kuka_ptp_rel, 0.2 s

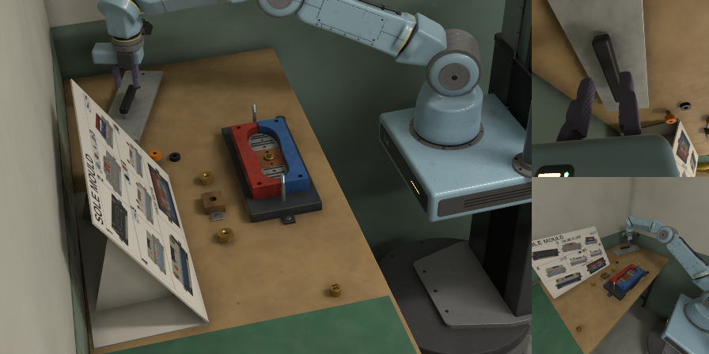R joints 20 60 17 39 -45 99 -111, 733 -182 82, 1 -1 -100, -95 32 -1, 28. Torso joints 455. Base. Camera 808 1521 1106, -16 -77 -62, -97 24 -4

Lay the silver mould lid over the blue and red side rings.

PTP_REL {A1 0.19, A2 0.58, A3 0.18, A4 1.35, A5 0.70, A6 -2.40, A7 1.85}
